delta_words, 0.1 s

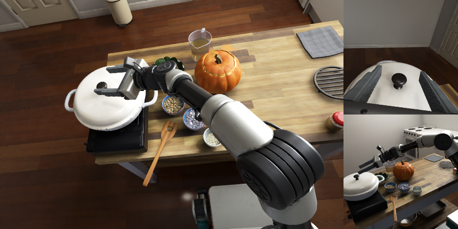R -311 534 423, -90 34 29, 31 0 95, 85. Camera 819, -12 88 45, 99 13 0

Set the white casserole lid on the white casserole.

R right 24 up 32 near 7 tipnear 2 tipright 4
